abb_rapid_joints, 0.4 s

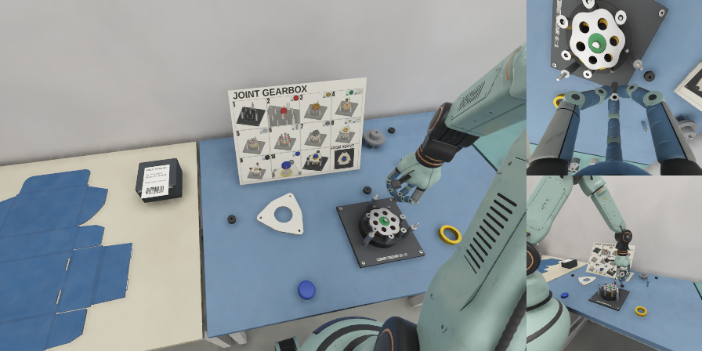R joints 34 22 118 5 36 -31, 346 -243 110, 0 0 -100, 99 -14 0, 9, tips 0 -11 146, 11 7 146, -12 6 146. Torso joints 306. Base. Camera 43 197 700, 59 -11 -80, -18 -98 0
MoveAbsJ [34.5,22.4,117.5,5.4,35.8,-30.9], vmax, fine, tool0;
g_MoveTo 8.8;
Set_thumb [0.0,-11.4,146.2];
Set_index [10.6,6.8,146.0];
Set_middle [-11.8,6.0,146.1];
Set_torso [305.9];
Set_base [0.0,0.0,0.0];

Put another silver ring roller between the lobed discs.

MoveAbsJ [28.3,18.2,122.9,5.6,34.8,-12.7], vmax, fine, tool0;
g_MoveTo 0.0;
Set_thumb [0.0,-4.5,142.5];
Set_index [1.6,-0.2,140.0];
Set_middle [-0.8,1.0,140.1];
Set_base [0.0,-0.1,0.0];
